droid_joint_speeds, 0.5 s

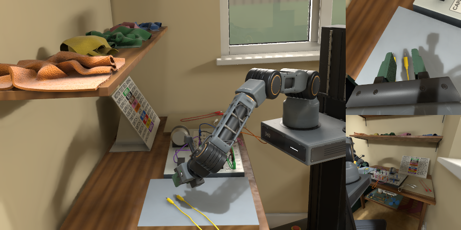R joints -28 71 52 -51 77 -52, 640 147 97, 23 -73 -64, -97 -23 -8, 34. Torso joints 498. Base. Camera 1025 1191 676, -32 -90 -31, -93 35 -6

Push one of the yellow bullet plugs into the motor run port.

[-0.04, 0.27, -0.25, -0.17, 0.09, -0.14, 0.64, 0.000, 0.000, 0.000, 0.000]
